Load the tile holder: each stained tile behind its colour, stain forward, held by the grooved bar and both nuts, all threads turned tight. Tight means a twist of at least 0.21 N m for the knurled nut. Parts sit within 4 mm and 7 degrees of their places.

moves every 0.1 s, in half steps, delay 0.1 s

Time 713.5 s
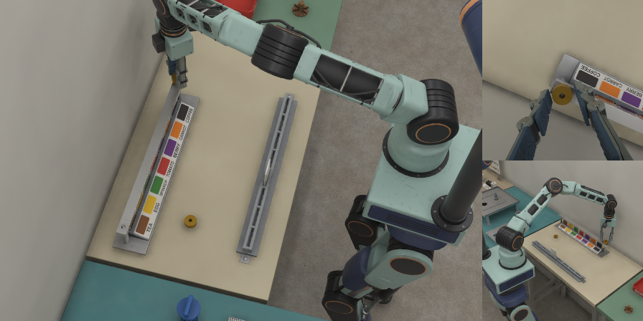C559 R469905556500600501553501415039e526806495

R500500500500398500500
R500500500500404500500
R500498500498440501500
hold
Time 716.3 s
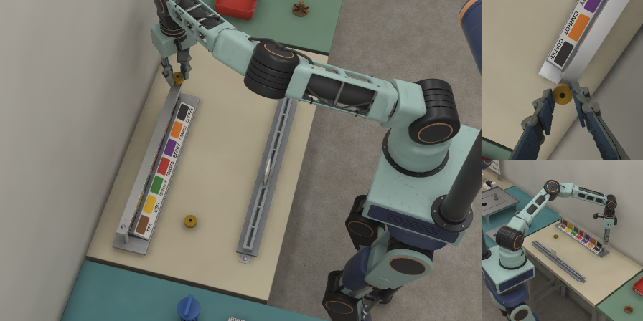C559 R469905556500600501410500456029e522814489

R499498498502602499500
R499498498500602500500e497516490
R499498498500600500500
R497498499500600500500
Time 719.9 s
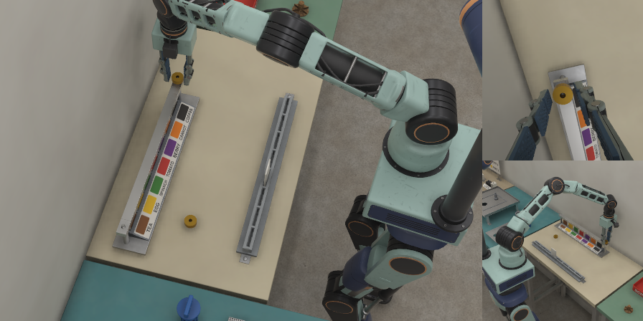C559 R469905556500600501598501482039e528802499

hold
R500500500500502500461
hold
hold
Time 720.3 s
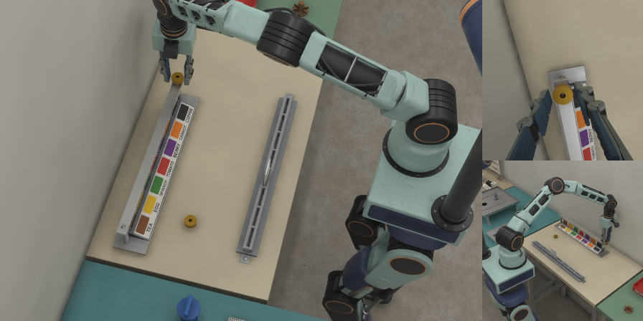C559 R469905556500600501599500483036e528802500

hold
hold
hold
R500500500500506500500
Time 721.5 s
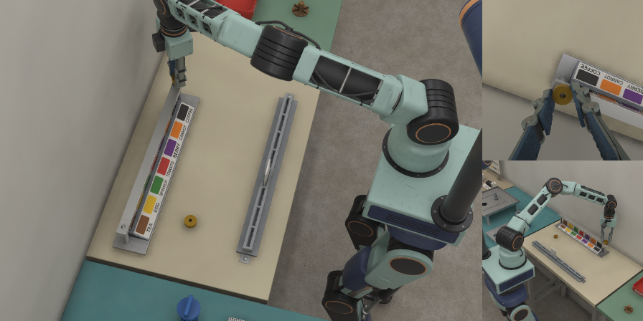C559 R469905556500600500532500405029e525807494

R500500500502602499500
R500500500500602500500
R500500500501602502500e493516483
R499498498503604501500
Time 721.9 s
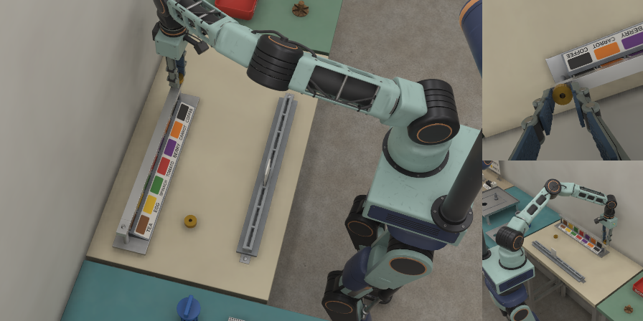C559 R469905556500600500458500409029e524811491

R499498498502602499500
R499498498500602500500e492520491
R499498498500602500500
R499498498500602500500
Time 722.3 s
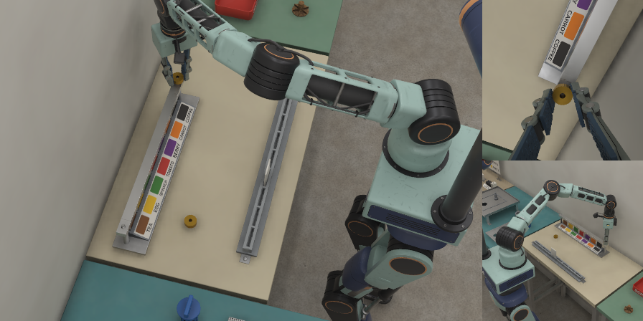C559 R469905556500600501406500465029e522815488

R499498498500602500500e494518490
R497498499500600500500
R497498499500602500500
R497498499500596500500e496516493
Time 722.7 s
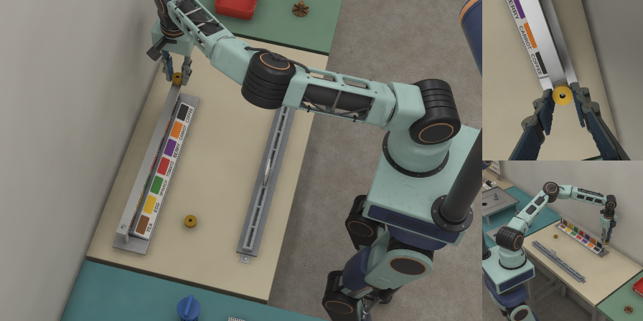C559 R469906556500600501408500540029e521818487

R497498499500560500500
hold
hold
R497498499501500502500
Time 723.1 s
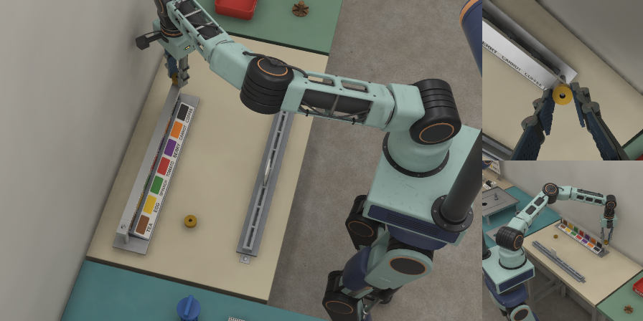C559 R469906556500600501435500576029e520821486

hold
hold
R497498499500498500510
hold
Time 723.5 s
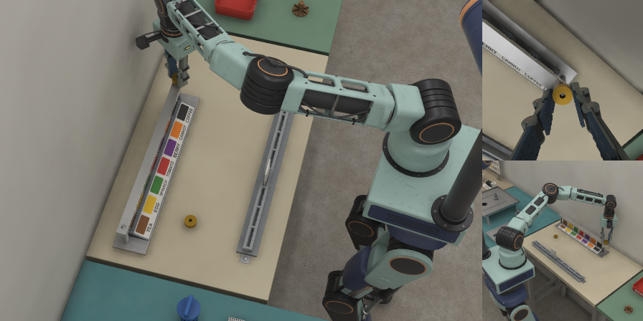C559 R469906556500600501436500576029e520821485

hold
hold
R501500502500494500500
R501500502500458500500
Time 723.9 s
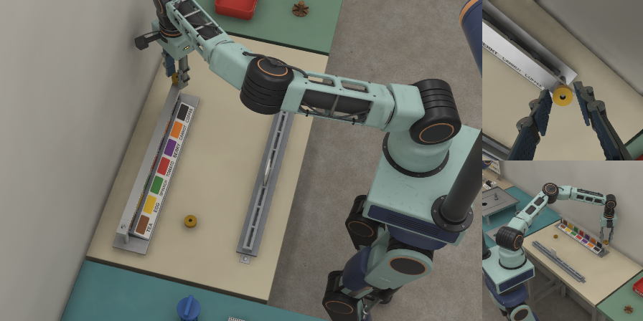C559 R469905555500600501435500576039e520821485

R501500502500418500500
R502500499500402500500e505484504
R500500500500398500500
R500500500500398500500e504488507
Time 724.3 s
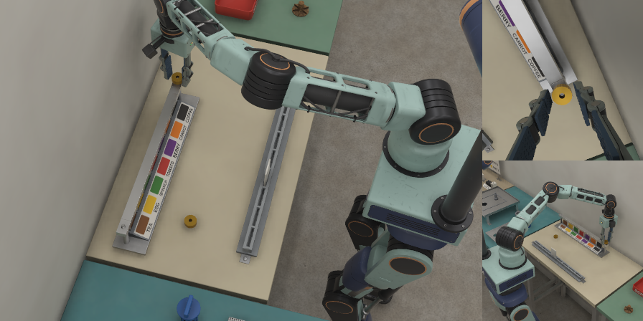C559 R469905556500600501407500535039e521818487

R500500500500398500500
R500500500500398500500
R500500500499398498500e504486511
R500500500499398498500
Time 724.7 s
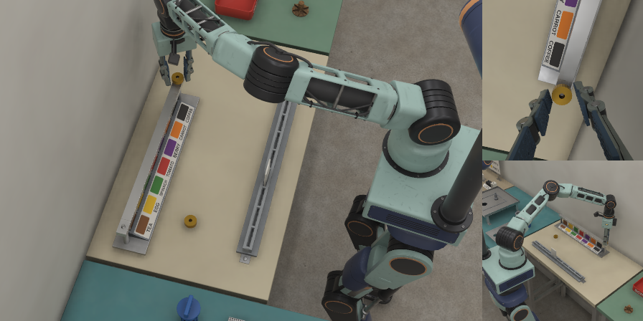C559 R469905555500600501408500461039e522814488

R499502498500398500500
R500500500500396500500e506484510
R501498502500398500500
R499500498499398498500
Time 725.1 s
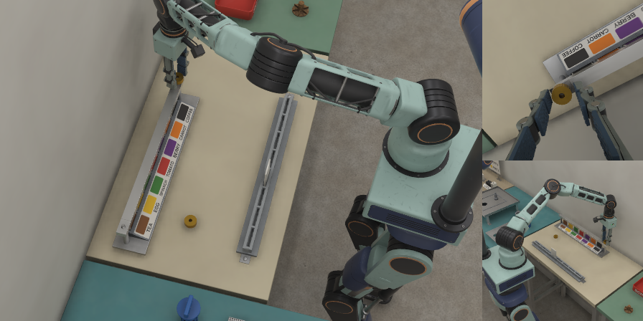C559 R469905556500600501461501408039e524811491

R500500500499400498500e508486514
R500500500500398500500
R502500499500398500500
R500498500500398500500e508484514
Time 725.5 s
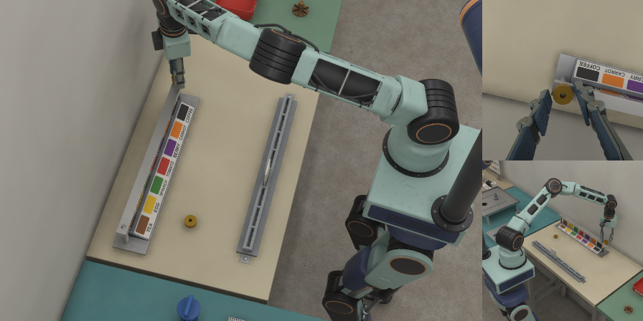C559 R469906556500600501536501407039e525807494

R500500500499398498500
R499500498500400500500
R500500500498404501500e510486517
R502500499498440501500
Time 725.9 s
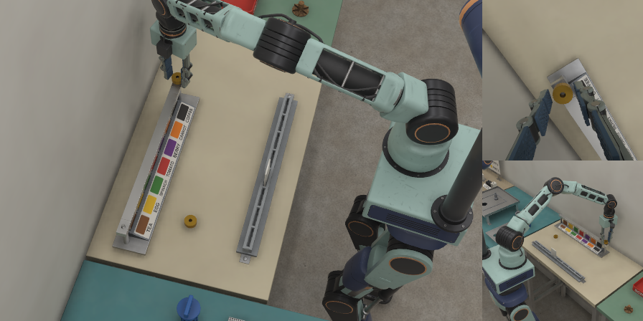C559 R468905555500600501590500457039e527803498

R500500500500478500500
R500500500
hold
R500502500500500500461
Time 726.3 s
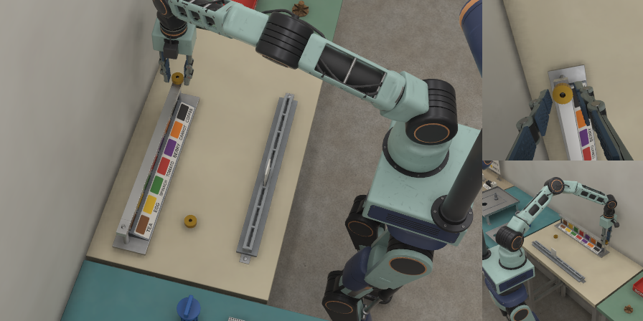C559 R469905555500600501599500484039e528802499

hold
R500500500
hold
hold
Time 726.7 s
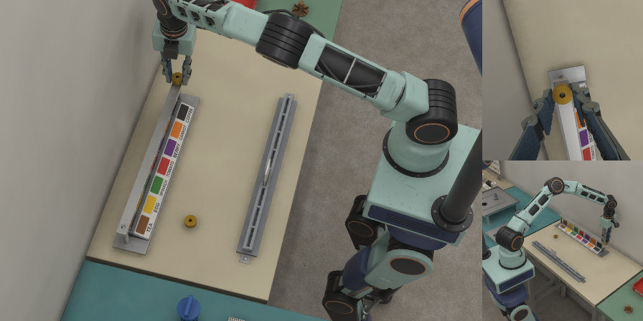C559 R469906555500600501599500484029e528803499

hold
R498500501500508500500
R498500501500544500500
R498500501500580500500
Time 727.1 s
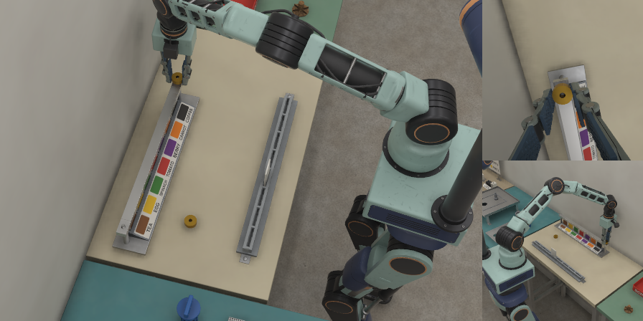C559 R469906555500600501598500481028e528803499

R500500500502598499500e490516478
R500500500502602499500
R500500500500602500500
R500498500500602500500e493518479
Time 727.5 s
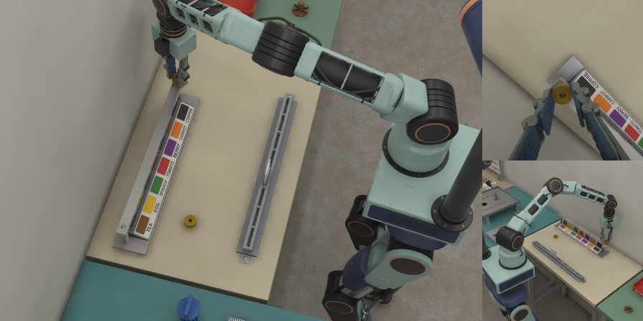C559 R469906555500600501565500424028e526806496

R500498500500602500500
R500498500502604499500
R502498499502602499500e492518482
R502498499502602499500
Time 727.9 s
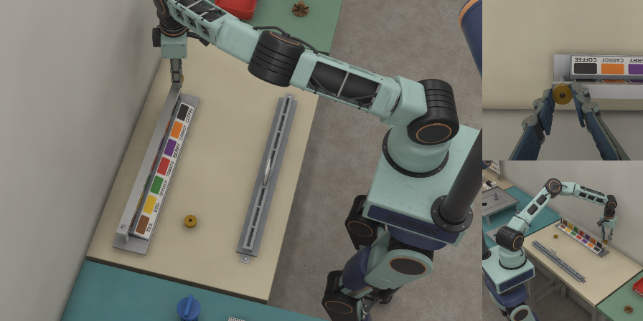C559 R469906556500600500494500400028e524809493

R502498499502602499500
R502498499501602502500e493516483
R501498497501602502500
R499498498502602499500
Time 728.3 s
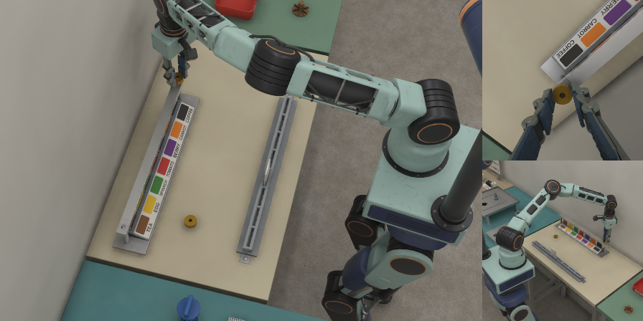C559 R469906556500600500426500433028e523813490

R499498498500602500500e494518490
R499498498500602500500
R499498498500602500500
R499498498500602500500e495518491
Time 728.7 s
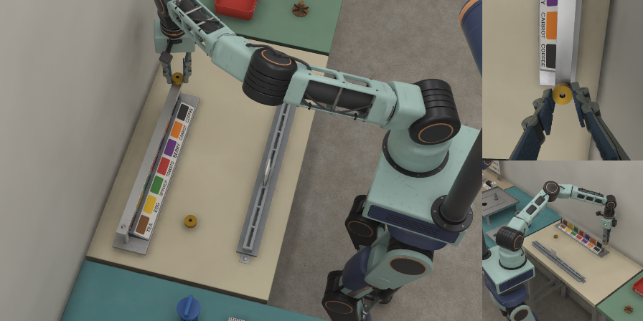C559 R469906556500600501400500503028e521817487

R499498498500602500500
R496498498500596500500
R496498498500560500500
hold
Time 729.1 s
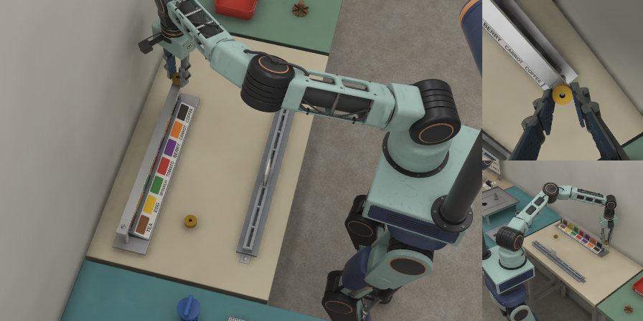C559 R469906556500600501429500570028e520820486

hold
hold
R497498499500500500510
hold
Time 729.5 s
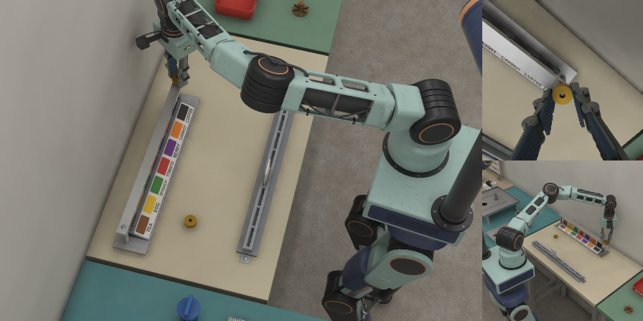C559 R469906556500600501435500576028e520820486

hold
hold
R500500500500476500500e499502498
R500500500500434500500
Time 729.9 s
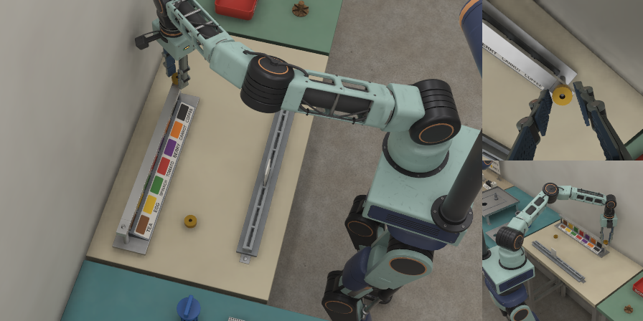C559 R469905556500600501434500575038e520820486

R500500500500404500500e504488502
R501500502500396500500
R500500500500396500500
R500500500500394500500e505484509
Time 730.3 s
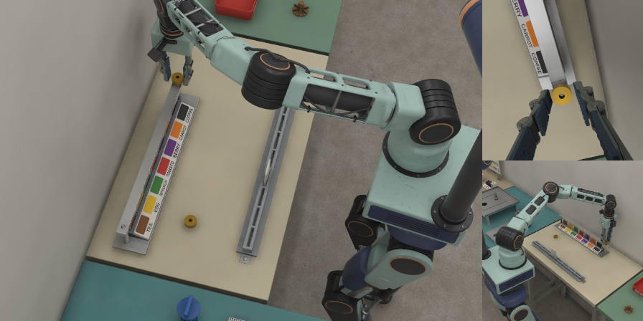C559 R469905556500600501401500516038e521818487

R502500499499396498500
R500500500499396498500
R500500500500396500500e504482511
R500500500500396500500
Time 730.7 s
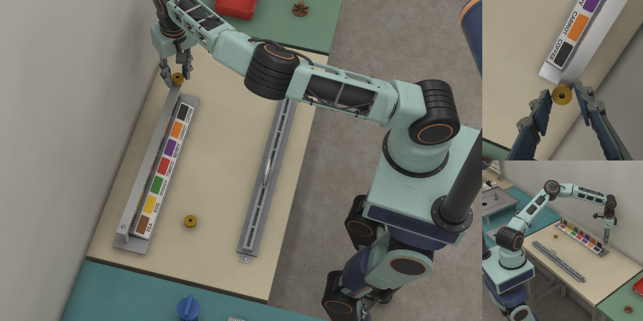C559 R469905556500600501419501441038e522814489

R502500499500396500500e505486509
R500498500500396500500
R500500500499396498500
R500500500499396498500e507484517
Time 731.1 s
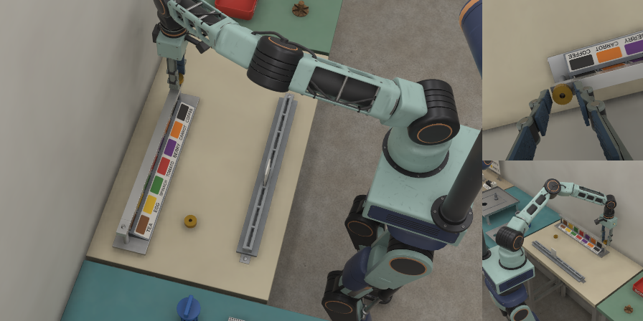C559 R469905555500600501484501401039e524810491

R500500500500394500500
R502500499500394500500e507484512
R500498500500420500500
R498500501500462500500
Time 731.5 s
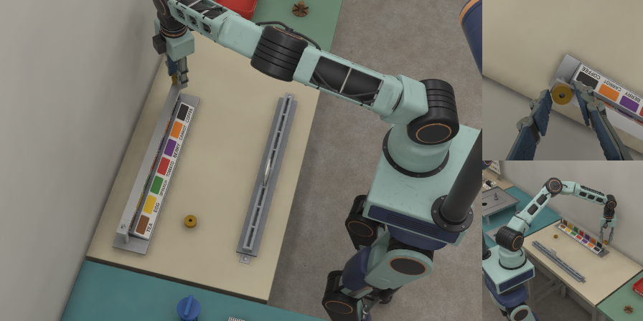C559 R469905555500600501557501418038e526807494

R500502500
hold
hold
R500500500500500500462
hold
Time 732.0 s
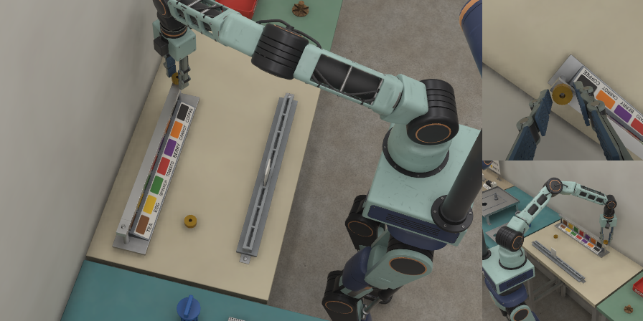C559 R469906555500600501565501424039e526806495

hold
hold
hold
hold
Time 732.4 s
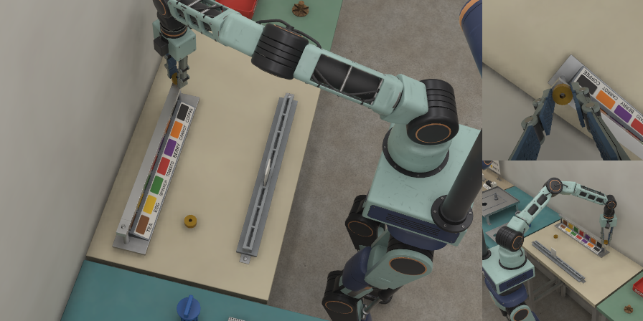C559 R469906556500600501565501424029e526806495

R500498500500508500500
R500498500500544500500
R500498500500582500500
R500498500500600500500e489520485
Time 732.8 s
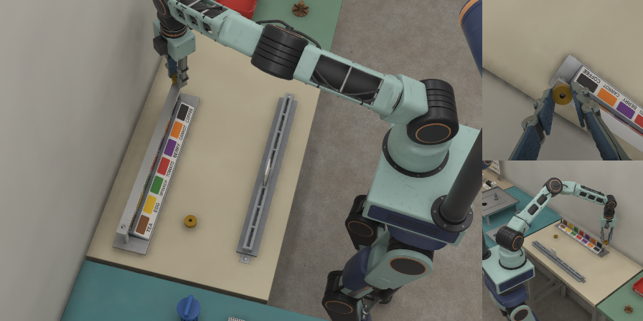C559 R469906556500600501554501416028e526806495

R500498500500602500500
R500498500500604500500
R500498500500602500500e493520483
R500498500500604500500
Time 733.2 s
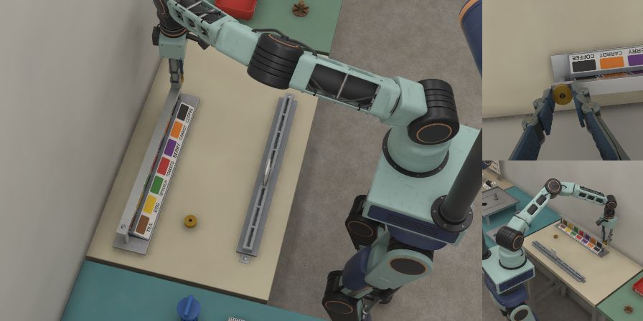C559 R469906556500600501481501402028e524810492

R499498498500602500500
R499498498502602499500
R499498498502604499500e494520485
R499498498501604502500
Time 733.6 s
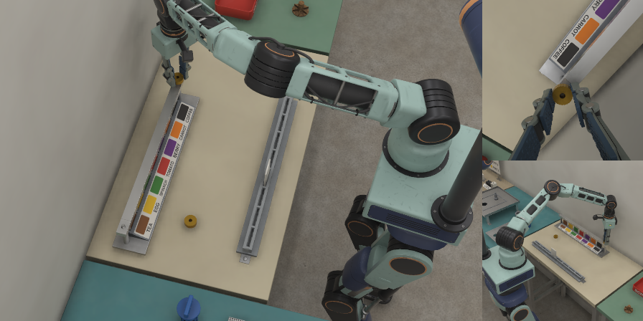C559 R469906556500600500418500443028e522814489

R499498498501602502500
R499498498500602500500e494518490
R497498499500600500500
R497498499500586500500
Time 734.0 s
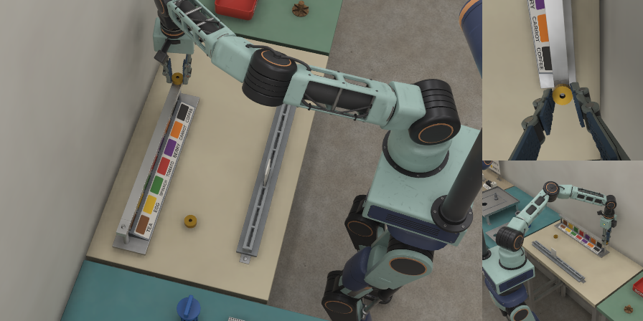C559 R469906556500600500401500517028e521818487

R497498499500566500500
R497498499500548500500e500510491
R497498499500536500500
R497498499500520500500
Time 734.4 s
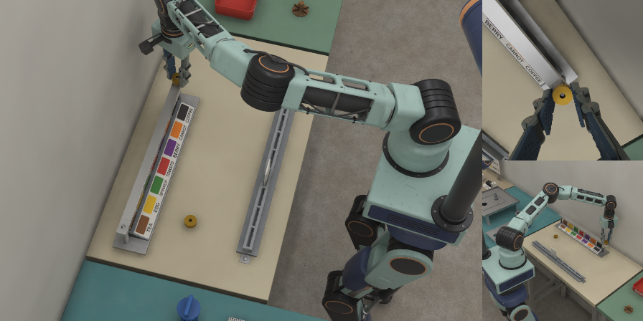C559 R469906556500600500423500563028e520820486

hold
R497498499501502502500
hold
hold
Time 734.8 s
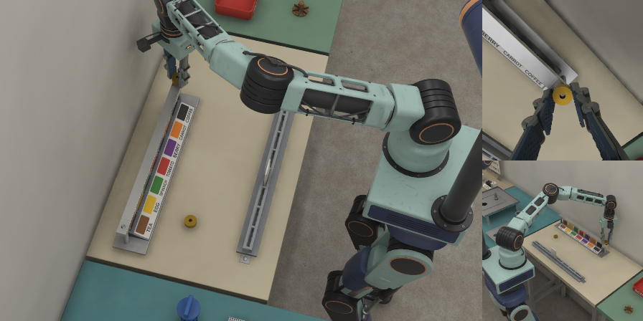C559 R469906556500600500429500570028e520821486

R498498501500500500510
hold
R500498500
hold
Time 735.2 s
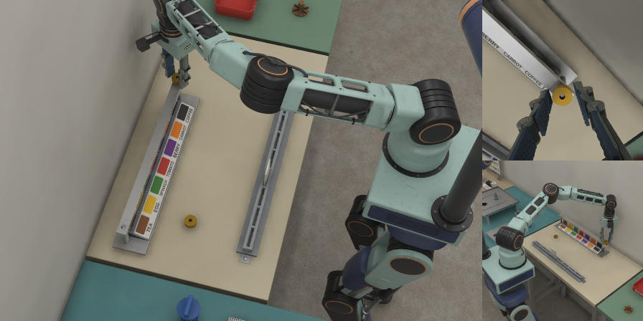C559 R468906555500600500429500570039e520821486

R500500500501494502500
R500500500500462500500
R500500500500426500500e502492503
R501502502500410500500
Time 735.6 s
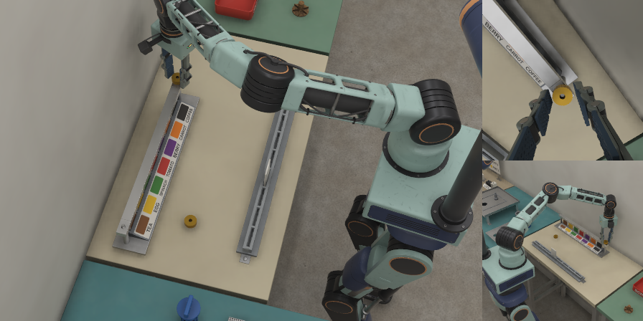C559 R468905555500600501416500555039e521820486

R502500499500408500500
R500500500500406500500
R500500500500414500500e503490505
R498500501500446500500
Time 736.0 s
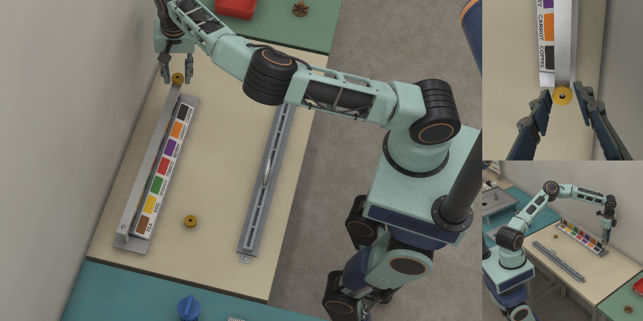C559 R469906555500600501401500489038e522816487

R500500500
hold
R500500500500500500500
R500500500500500500462
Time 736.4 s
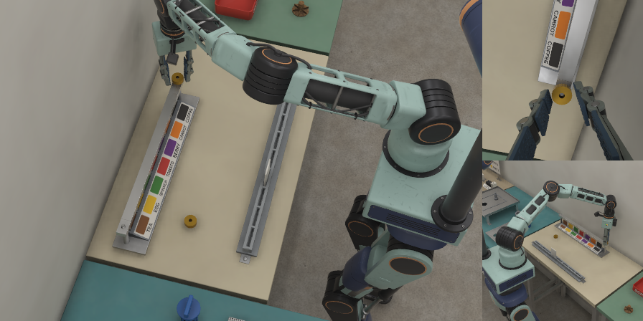C559 R469906556500600501404500473039e522816488

hold
hold
hold
hold
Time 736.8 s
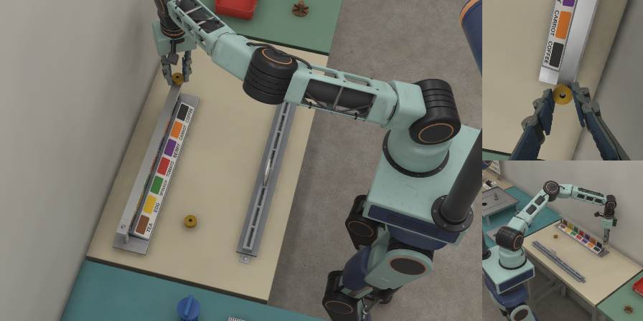C559 R469906556500600501404500473029e522816488

hold
R499500498500508500500
R499500498500522500500
R499500498500524500500
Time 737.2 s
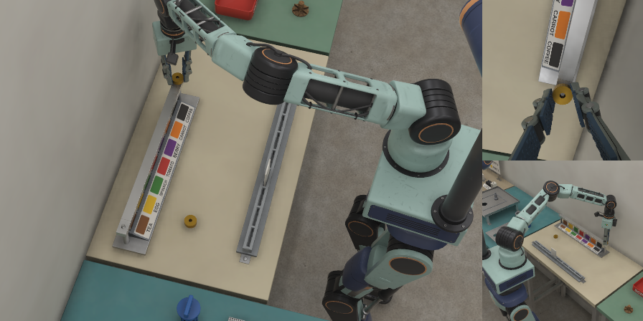C559 R469906556500600501403500477028e522816488

R497500499500514500500
hold
R498500501500504500500
hold
hold
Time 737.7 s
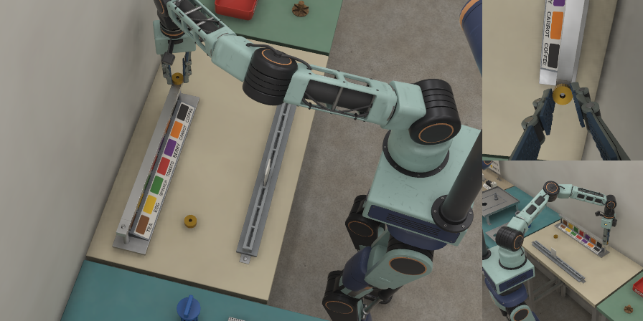C559 R469906556500600501401500485028e521816488

R497500499500502500517
hold
hold
R503500501500502500500
hold
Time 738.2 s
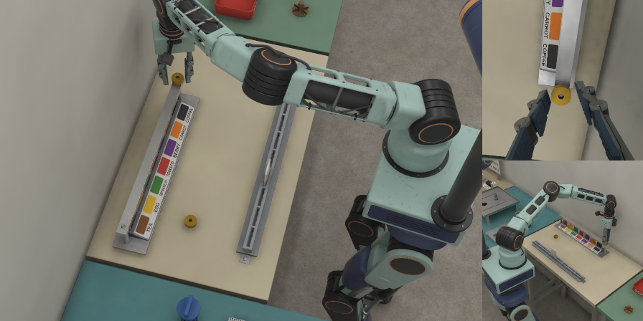C559 R468906555500600501401500485046e521816488

hold
hold
hold
R501472497
R501444490500494500507
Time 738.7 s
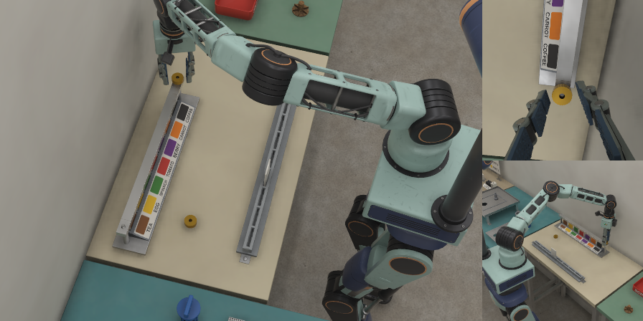C559 R469906555500600501401500486046e521816488

R505436460500474500500e517458465
R510450428500454500500e523454439
R513472401500440500500e529454421
R515494393501434497500e532460419
